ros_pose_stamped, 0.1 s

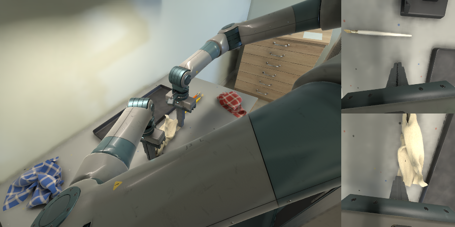R 519 75 798, -1 0 -100, 100 4 -1, 0. L 511 299 797, 0 0 -100, 98 21 0, 3. Base. Camera 195 531 1378, 48 -56 -67, -79 -61 -5
right_pose: {position: {x: 0.5190, y: 0.0753, z: 0.7975}, orientation: {x: -0.694, y: -0.720, z: 0.003, w: 0.002}}
right_gripper: {position: 0.0000}
left_pose: {position: {x: 0.5105, y: 0.2985, z: 0.7967}, orientation: {x: -0.629, y: -0.777, z: -0.001, w: 0.000}}
left_gripper: {position: 0.0026}
base: {forward: 0.0000, left: 0.0000, turn_left: 0.000}

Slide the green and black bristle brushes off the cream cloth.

right_pose: {position: {x: 0.5186, y: 0.0758, z: 0.7935}, orientation: {x: -0.694, y: -0.720, z: 0.003, w: 0.002}}
right_gripper: {position: 0.0005}
left_pose: {position: {x: 0.5105, y: 0.2987, z: 0.7966}, orientation: {x: -0.629, y: -0.777, z: -0.002, w: 0.000}}
left_gripper: {position: 0.0003}
base: {forward: 0.0000, left: -0.0002, turn_left: -0.001}
